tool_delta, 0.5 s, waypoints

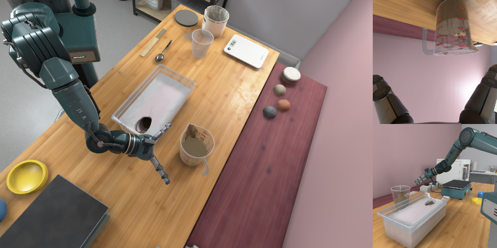R 45 650 245, 88 46 4, -5 1 100, 106, tips 0 -93 99, 10 92 103, -10 92 103. Camera 1674, 12 87 47, 99 -14 0

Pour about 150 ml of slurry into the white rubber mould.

R509506496493499498500t500501501i500501499m500501499
